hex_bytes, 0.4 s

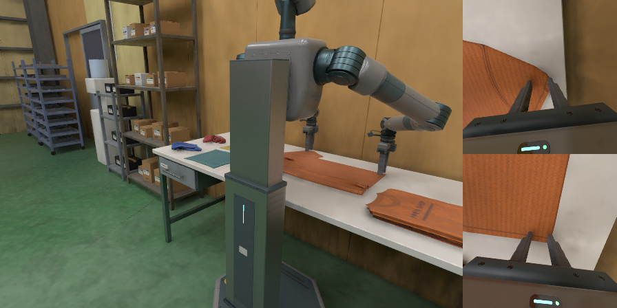R 808 532 1380, -1 100 0, 71 1 70, 42. L 537 531 1824, 0 100 1, 71 0 70, 42. Base. Camera 1356, 0 30 96, 100 1 0

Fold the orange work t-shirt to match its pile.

8037FD82C800800800ACF803801829800800800AB9800800800
